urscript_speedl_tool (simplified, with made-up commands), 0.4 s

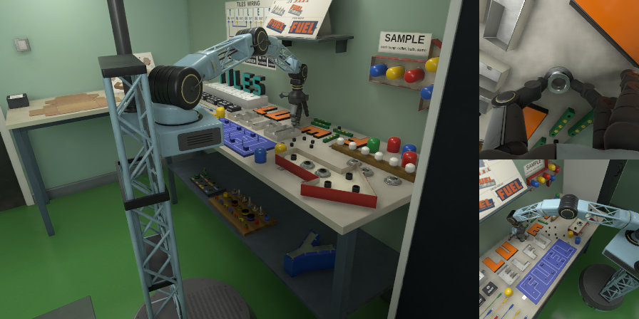R 300 603 1831, 0 100 0, 45 0 89, 42, tips 0 -34 176, 30 114 165, 0 32 178, -30 113 166. Camera 630, -2 42 91, 100 4 0

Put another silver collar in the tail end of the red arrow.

speedl(in_tool([-0.001, -0.006, -0.035, 0.00, 0.00, 0.00]), a=5)
rq_move(209)
set_thumb([0.000, 0.000, 0.000])
set_index([0.000, -0.025, 0.015])
set_middle([0.000, 0.000, 0.000])
set_ring([0.000, -0.025, 0.014])
